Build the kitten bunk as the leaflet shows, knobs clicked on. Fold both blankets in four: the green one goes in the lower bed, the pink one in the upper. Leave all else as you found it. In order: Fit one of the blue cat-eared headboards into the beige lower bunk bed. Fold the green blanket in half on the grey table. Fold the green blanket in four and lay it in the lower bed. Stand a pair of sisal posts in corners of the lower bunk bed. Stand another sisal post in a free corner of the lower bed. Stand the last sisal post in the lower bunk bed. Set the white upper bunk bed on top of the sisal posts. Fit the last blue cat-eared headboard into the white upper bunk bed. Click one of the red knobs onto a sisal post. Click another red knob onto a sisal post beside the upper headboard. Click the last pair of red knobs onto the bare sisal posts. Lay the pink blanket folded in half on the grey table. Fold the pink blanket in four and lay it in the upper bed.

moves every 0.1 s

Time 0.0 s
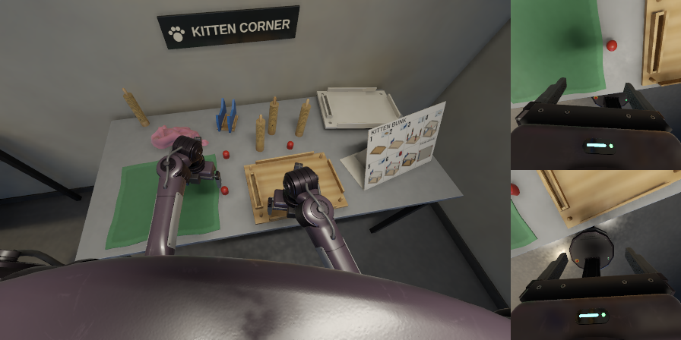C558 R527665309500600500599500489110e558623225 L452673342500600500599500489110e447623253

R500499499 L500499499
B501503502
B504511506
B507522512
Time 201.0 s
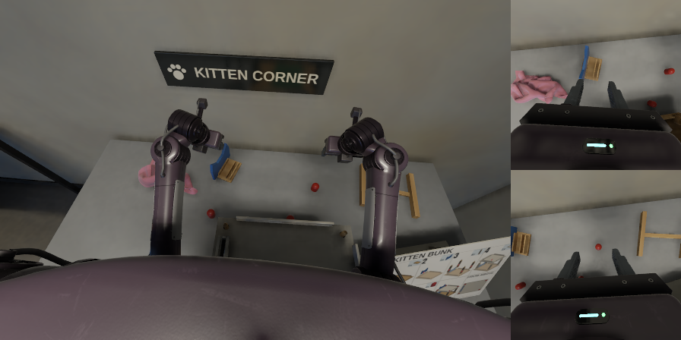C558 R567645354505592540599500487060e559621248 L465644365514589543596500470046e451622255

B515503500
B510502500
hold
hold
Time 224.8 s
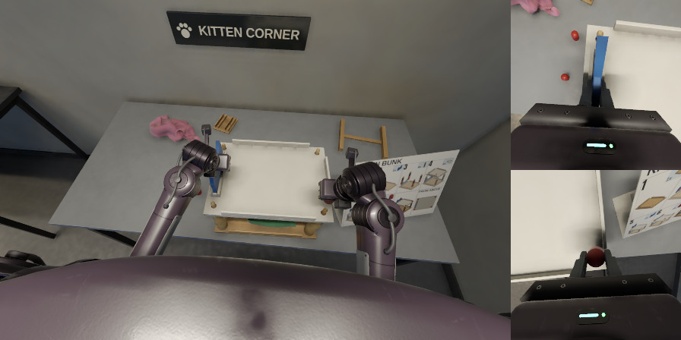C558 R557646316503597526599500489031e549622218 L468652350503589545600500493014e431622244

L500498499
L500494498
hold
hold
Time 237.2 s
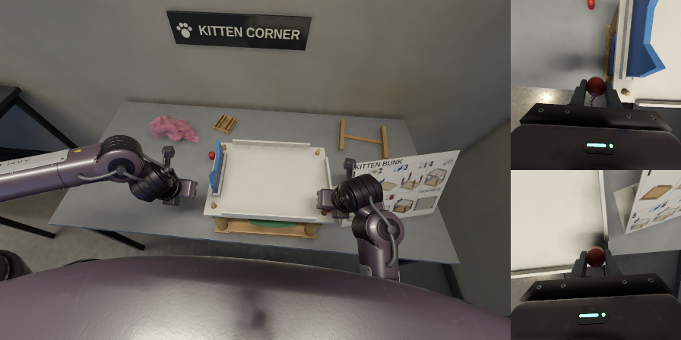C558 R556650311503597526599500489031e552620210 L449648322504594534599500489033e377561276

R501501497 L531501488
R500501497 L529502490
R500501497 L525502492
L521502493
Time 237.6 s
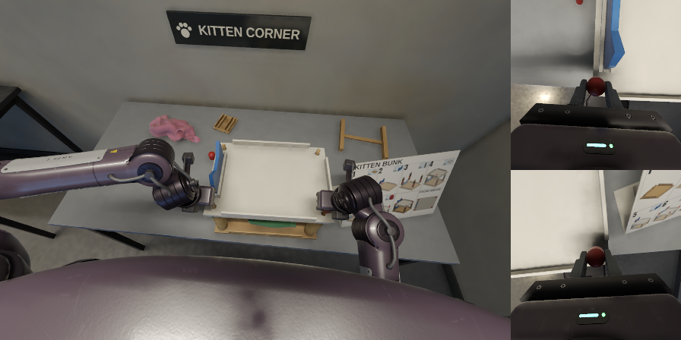C558 R555651310503597526599500489031e552620209 L461648317504594534599500489033e386568287

R501500497 L515501495
L509501496
L505500497
hold
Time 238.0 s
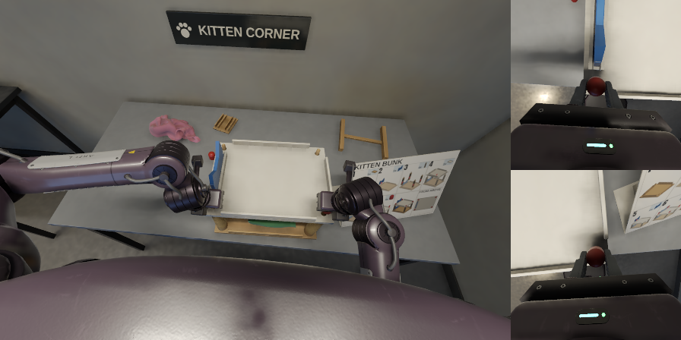C558 R555651309503597526599500489031e552620209 L466649316504594534599500489033e390571291

hold
R500500499
R500501499
R500503499
R500505499
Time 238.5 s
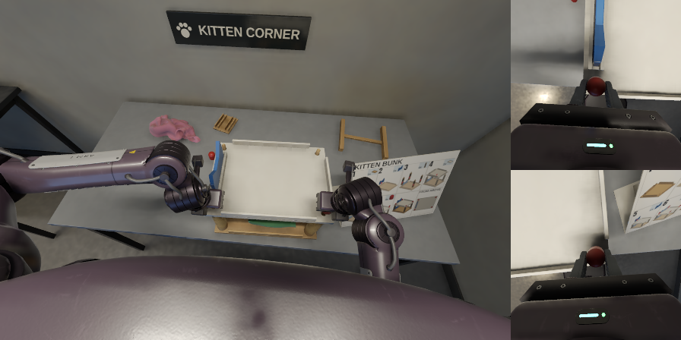C558 R555652310503597526599500489031e552620208 L466649316504594534599500489033e390571291

R500506499
R500506499
R501506499
R501506500
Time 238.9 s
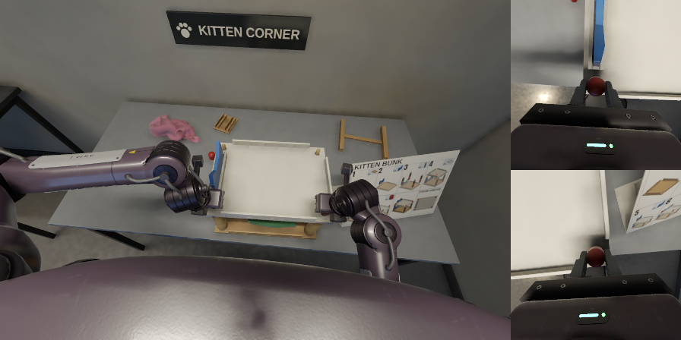C558 R555655310503597526599500489031e554619208 L466649316504594534599500489033e390571291

R501506500
R500505499
R500503499
hold
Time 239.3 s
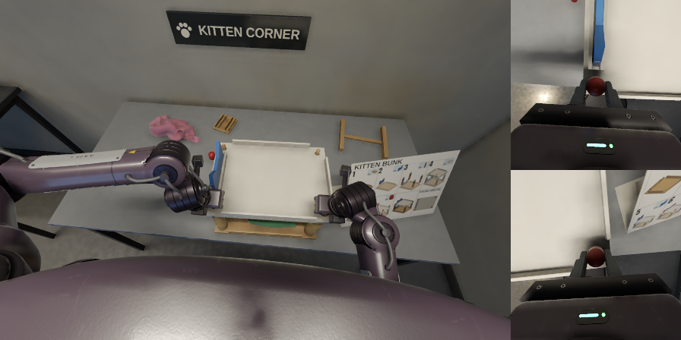C558 R555657310503597525599500489031e556619208 L466649316504594534599500489033e390571291

hold
hold
R500501499
R500503499
R500504499
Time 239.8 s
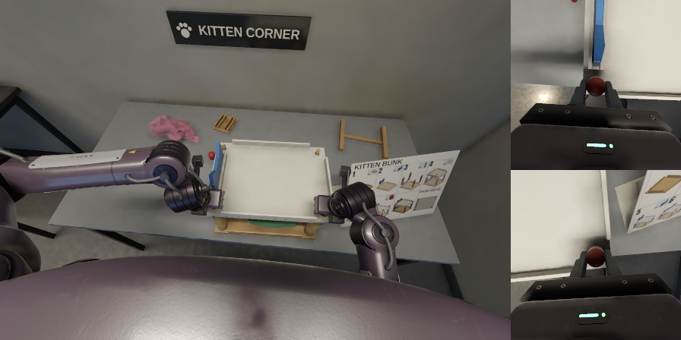C558 R555658310503597526599500489031e556619207 L466649316504594534599500489033e390571291

R500505499
R500505499
R500506499
R500509499
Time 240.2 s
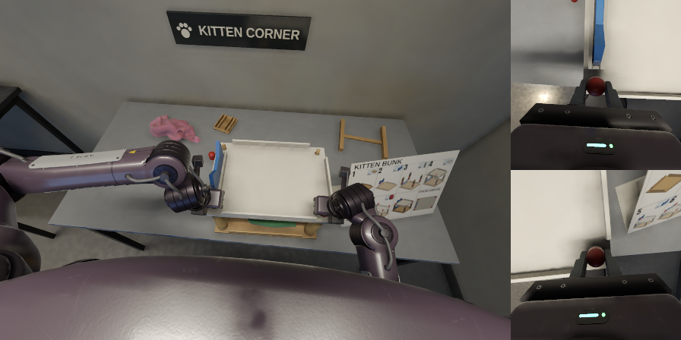C558 R555659310503596526599500489031e557619208 L466649316504594534599500489033e390571292

R500511500
R501512499
R501512499
hold
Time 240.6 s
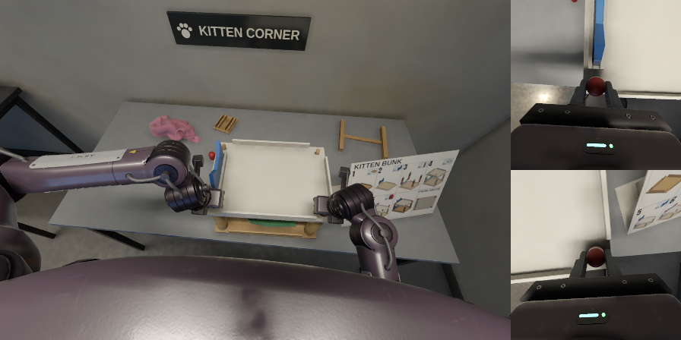C558 R555659311503596527599500489032e559619208 L466649317504594534599500489033e390571292

hold
R500513499
R500515499
R501516498
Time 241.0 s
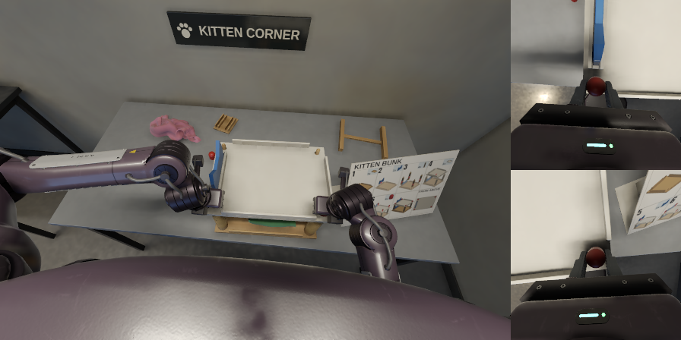C558 R555660311504596527599499489032e560619208 L466649317504594534599500489033e390571292

R501515498
R500515498
R500516498
R501516498498499501500
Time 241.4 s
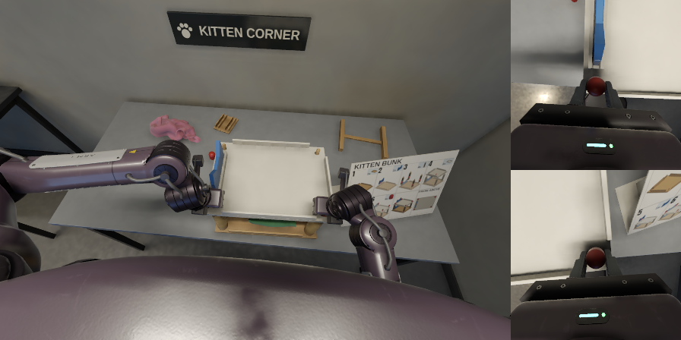C558 R555660311504596528599500489032e560619208 L466649317504594534599500489033e391571293

hold
hold
R500514499
R500511499
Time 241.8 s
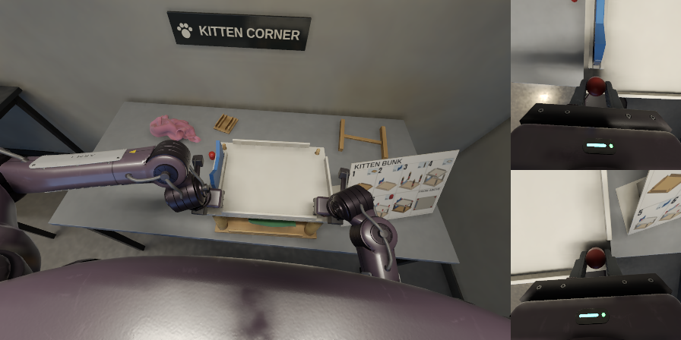C558 R556660311503596528599500489032e559619208 L466649317504594534599500489033e390571293

R500508498
R500504498
R500501498
R500498498
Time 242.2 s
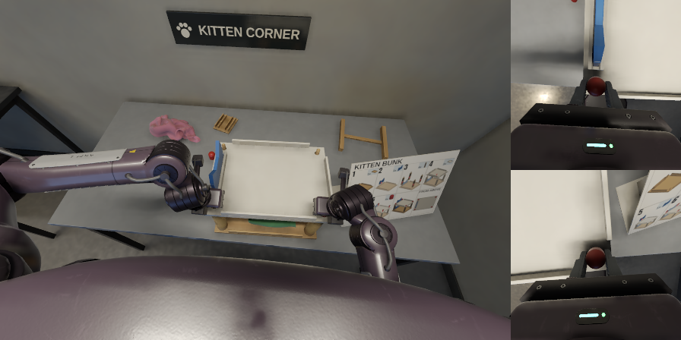C558 R555660310503596527599500489032e558619207 L466649316504594534599500489033e390571292

R500495498
R500493499
hold
hold
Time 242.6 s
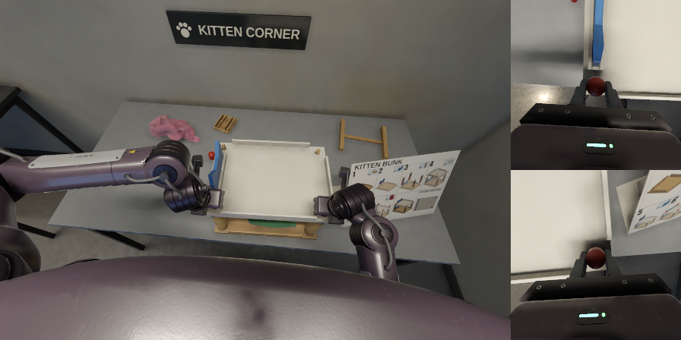C558 R555659310503597526599500489032e556619207 L466649316504594534599500489033e390571291

R500497498
hold
hold
R500499499
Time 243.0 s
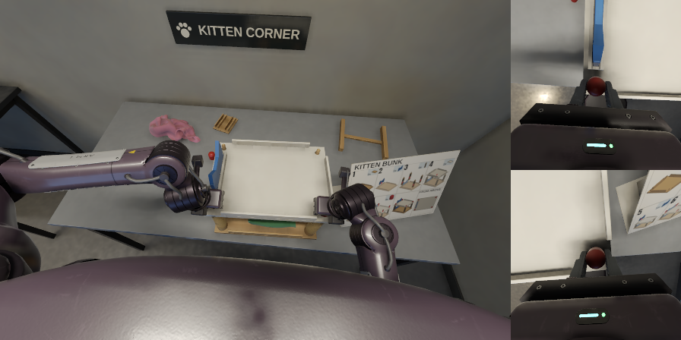C558 R555659310503597526599500489032e556619207 L466649316504594534599500489033e390571291

R500501499
R500502498
R500502498
R500503498
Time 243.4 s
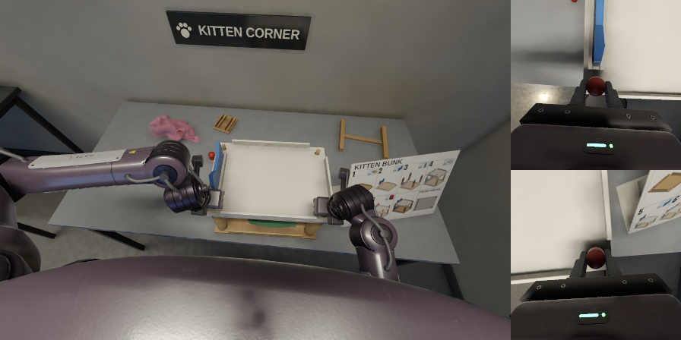C558 R555660310503596526599500489032e557619207 L466649316504594534599500489033e390571291

R500504498
R500504499
hold
hold
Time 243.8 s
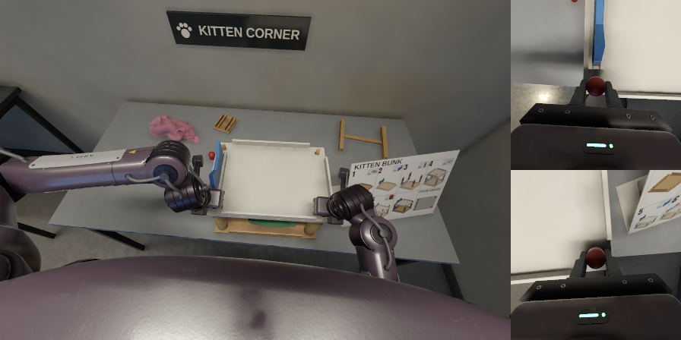C558 R555660310503596526599500489032e558619207 L466649316504594534599500489033e390571292

hold
L500501500
L500503500
L501505500
L501506501
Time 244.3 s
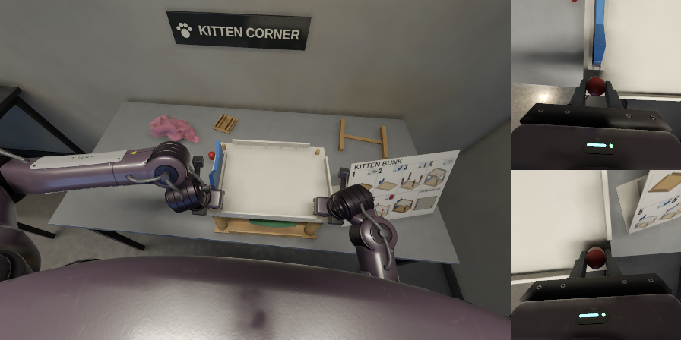C558 R555660310503596526599500489032e558619207 L466650317504594534599500489033e390572291

L501506501
L500506500
L500506499
L500507499
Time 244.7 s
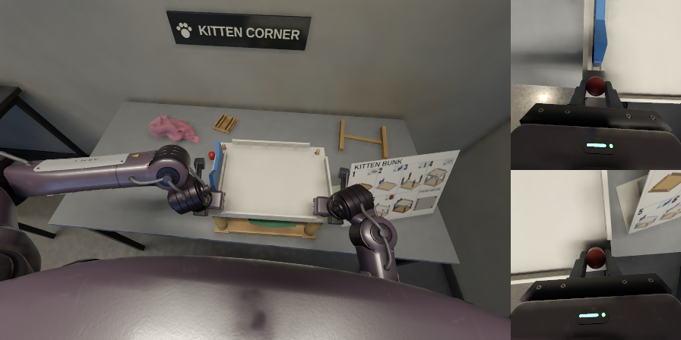C558 R555660310503596526599500489032e557619207 L466654317504594534599500489033e390573291

L500507500
L501506500
L501504500
L501503499
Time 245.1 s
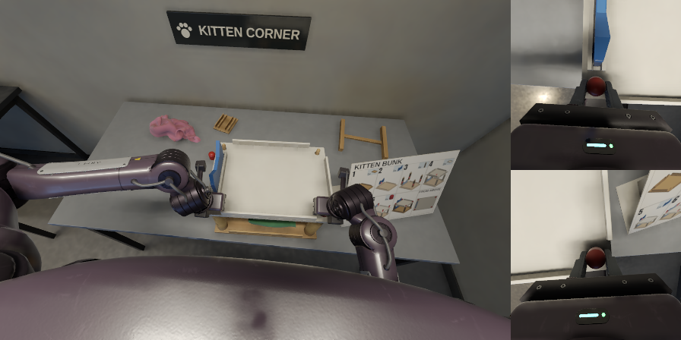C558 R555660310503596526599500489032e558619207 L466656317504594534599500489033e390574290

hold
hold
hold
L501501500
L501503500
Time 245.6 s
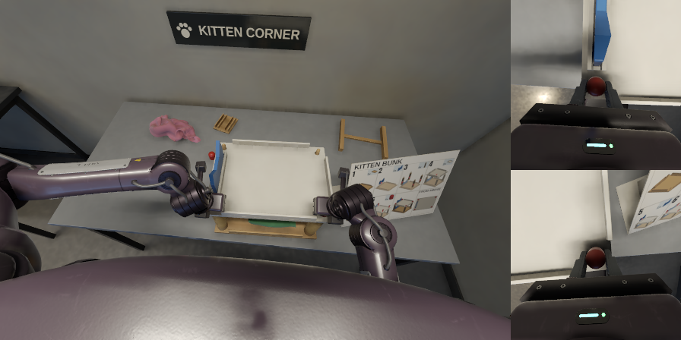C558 R555660310503596526599500489032e558619207 L466657317504594534599500489033e390574290

L500504500
L500505499
L501506499
L501506499
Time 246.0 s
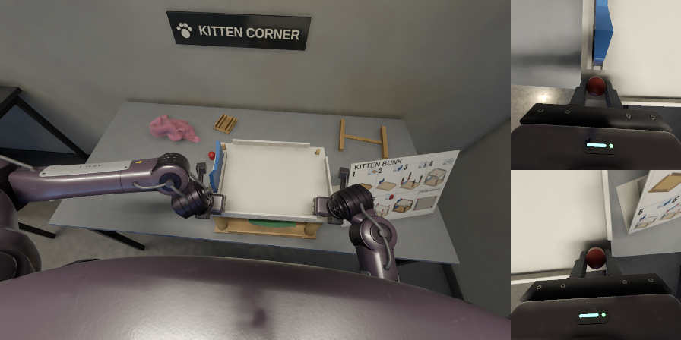C558 R555660310503596526599500489032e558619208 L466659317504594534599500489033e390575290

L500509500
L500511500e500500501
L500512500
L500513500
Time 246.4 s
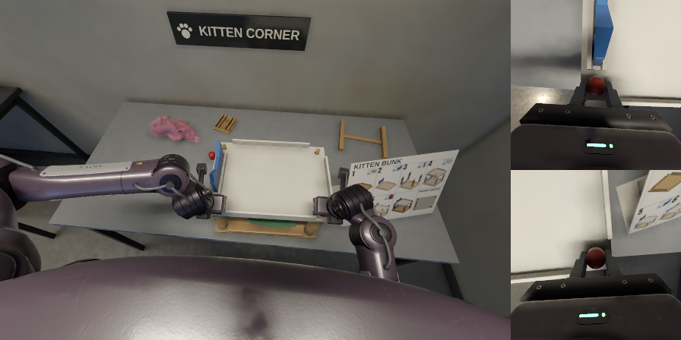C558 R555661311503596527599500489032e558619209 L466659318504593536599500489034e389574291

L500512500498501500500
hold
hold
hold
L500508499
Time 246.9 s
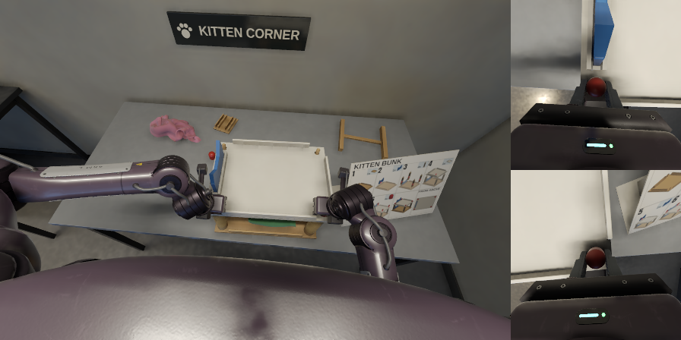C558 R555660311503596527599500489032e558619208 L466660318504593536599500488033e389574290

L500506499
L500504499
L500502499
L500499499
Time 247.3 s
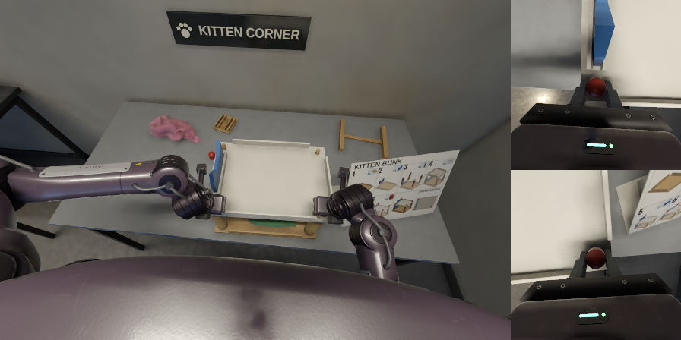C558 R555660310503596526599500489032e558619208 L466660317504594535599500488033e389574289

L501497499
L501496499
L501495499
hold
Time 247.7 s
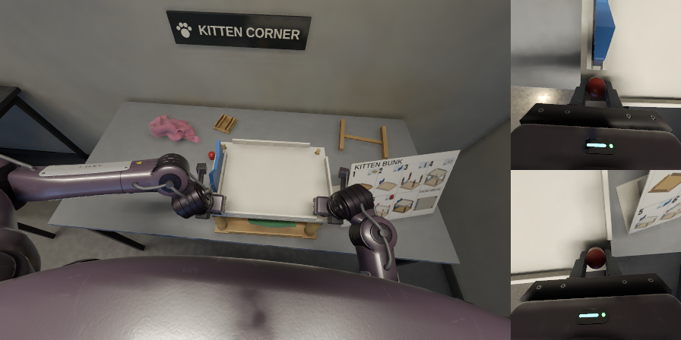C558 R555660310503597526599500489032e558619207 L466659317504594534599500488033e390574289

hold
L501496498
hold
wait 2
L501499499
